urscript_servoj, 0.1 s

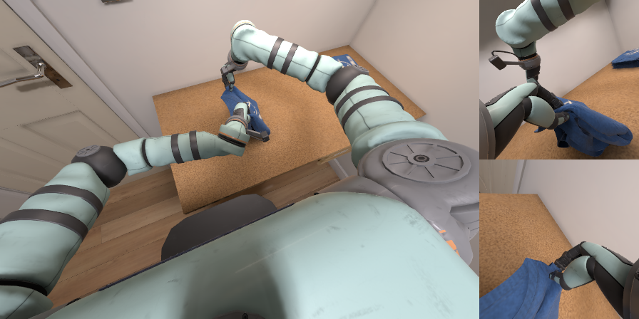R joints 60 48 -49 85 84 -87 57, 574 -201 947, -20 -4 -98, 95 22 -20, 0, tips 14 35 103, 19 47 105, 8 47 105. L joints 68 7 -80 95 23 -83 128, 421 -208 949, 28 -45 -85, -90 19 -40, 1, tips 15 -34 103, 17 -49 106, 3 -47 106. Torso joints 290. Base. Camera 93 -27 1396, 38 -18 -91, -38 -92 3
servoj([1.0512, 0.8333, -0.8535, 1.4897, 1.4592, -1.5224, 0.9928]) # right
rq_move(255) # right
set_thumb([0.014, 0.035, 0.103]) # right
set_index([0.019, 0.047, 0.105]) # right
set_middle([0.008, 0.047, 0.105]) # right
servoj([1.1928, 0.1192, -1.3927, 1.6647, 0.3992, -1.4568, 2.2370]) # left
rq_move(253) # left
set_thumb([0.015, -0.034, 0.103]) # left
set_index([0.017, -0.049, 0.106]) # left
set_middle([0.003, -0.047, 0.106]) # left
set_torso([0.290])
set_base([0.000, 0.000, 0.0000])

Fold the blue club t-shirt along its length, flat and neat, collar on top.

servoj([1.0692, 0.7709, -0.8835, 1.4661, 1.4325, -1.5349, 1.0389]) # right
set_thumb([0.018, 0.066, 0.083]) # right
set_index([0.016, 0.024, 0.092]) # right
set_middle([0.005, 0.035, 0.098]) # right
servoj([1.1604, 0.1843, -1.4194, 1.7358, 0.3734, -1.4841, 2.2481]) # left
rq_move(255) # left
set_thumb([0.015, -0.050, 0.097]) # left
set_index([0.017, -0.033, 0.100]) # left
set_middle([0.004, -0.040, 0.102]) # left
